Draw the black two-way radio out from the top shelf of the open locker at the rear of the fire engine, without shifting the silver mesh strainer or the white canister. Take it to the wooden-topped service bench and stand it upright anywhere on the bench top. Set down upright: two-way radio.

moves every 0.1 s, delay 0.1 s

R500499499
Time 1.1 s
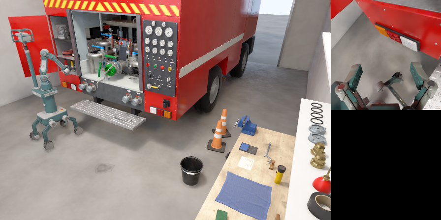C528 R127793999463549579591535521070

R500492500501497496500
R499481501502493491500
R498469502503488484500
R498459502504484479500
R497454501504482476500
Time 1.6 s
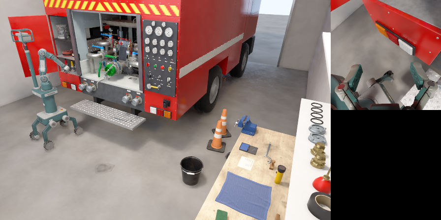C528 R126781999462555575592513537070

R496453501503482476500
R495453501503482476500
R495452500504482476500
R495451500504482476500
R496451501503482476500
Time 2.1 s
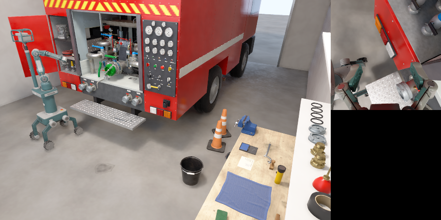C528 R123755999467567566570471565070

R495451501503482476500
R495450501504483476500
R495450501504483476500
R494450501503482475500
R494450500503482475500
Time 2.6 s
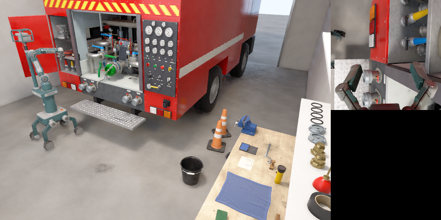C528 R120729999480577561525444579070

R494450499502483476500
R493450499502484475500
R493451499502484475500
R493451499501483475500
R493451499501484475500
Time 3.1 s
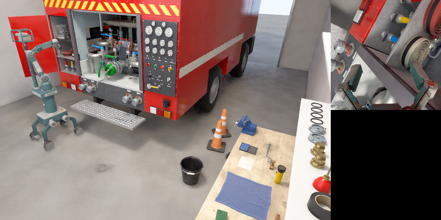C528 R116702999498581559472443577070

R493451499501484475500
R493452499500484475500
R493452499500484474500
R492451499501484474500
R491451499500484474500
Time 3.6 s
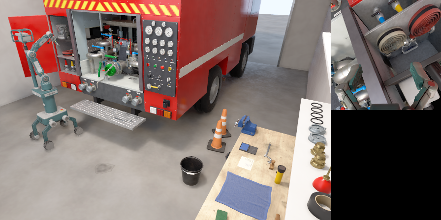C528 R112676999518576562428468561070

R492452499500484474500
R493457499500486477500
R493465498500489481500
R496478498500493488500
R499490499
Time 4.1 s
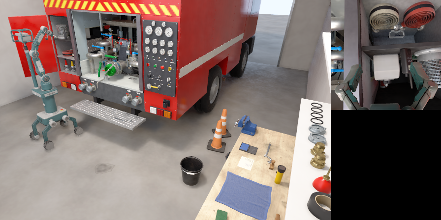C528 R108656999531567567409500542070

hold
hold
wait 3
R501498499
hold
hold
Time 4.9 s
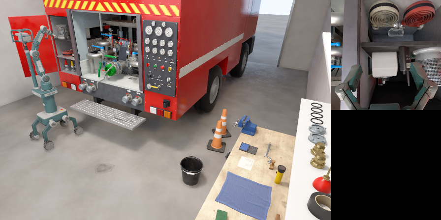C528 R108656999531567567409500542070

R501499499
B500505500
B500518500
B500535500
R494499504500500499500 B501548500
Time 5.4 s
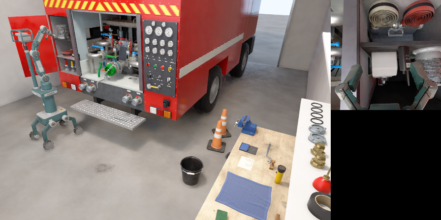C528 R105656999531567567409499542070

B501551500
B501545499
B500530499
B500512500
B503506500
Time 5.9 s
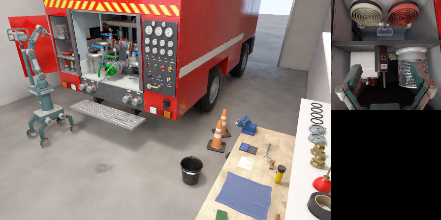C528 R084656999532567567409501542070

B509513500
B514524500
B513527500
B507518500
B508510500
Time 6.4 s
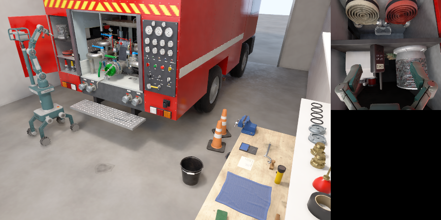C528 R081656999532567567409500542070

B517510500
B526514500
B526516500
B516511500
B510504500
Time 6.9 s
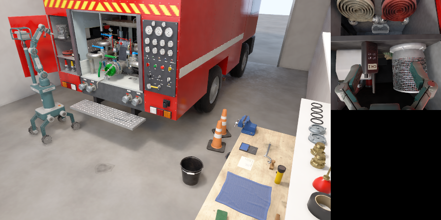C528 R083656999531567567409500542070

B518501500
B534502500
B545505500
B546506500
B537505501
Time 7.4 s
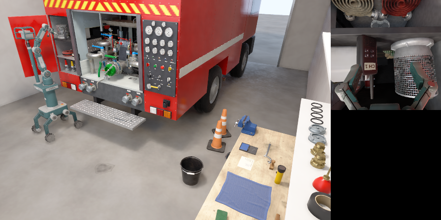C528 R093656999531567567409500542070

B522503501
hold
hold
hold
hold
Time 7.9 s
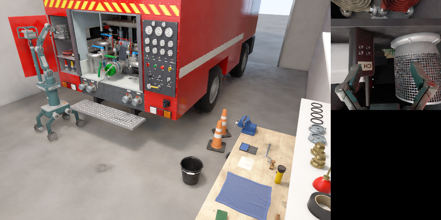C528 R095656999531567567409500542070

hold
hold
R503499501500507500500
R504499503500514500500
R505499504501517500500
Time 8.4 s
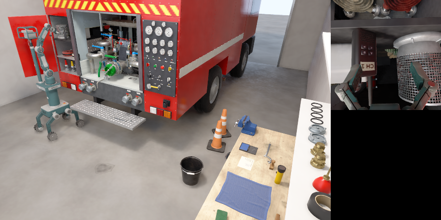C528 R096656999538567564414500551070

R505499504501517499500
R505500504501517499500
R505500504501517500500
R505499503500517500500
R505499503500517499500
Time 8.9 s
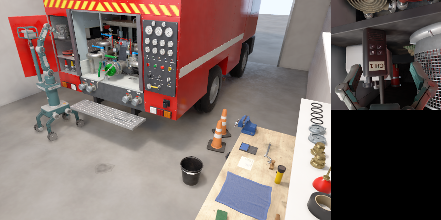C528 R098656999557566549435500576070

R504499504501517499500
R504499504501517499500
R504499503500517499500
R504499503500516499500
R503499502500510500500
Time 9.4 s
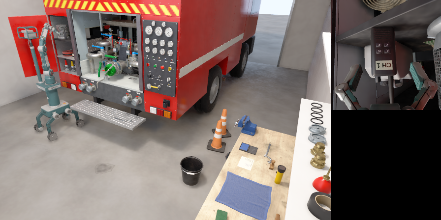C528 R100656999571564529462500592070

hold
R501499498500501500500
hold
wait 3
R501499498
hold
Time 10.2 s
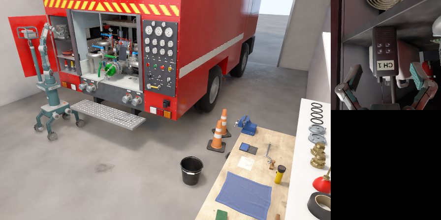C528 R100656999572564527465500594070

R501499498
hold
hold
R509501502
R518502505500501500500
R527503508
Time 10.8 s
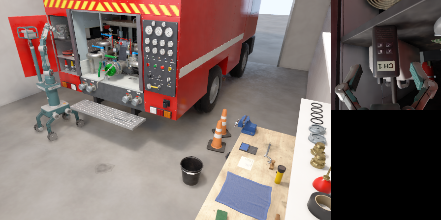C528 R102657999572564526465500594070

R531503509500501500500
R528503509
R522501506
R516500504
R511499502
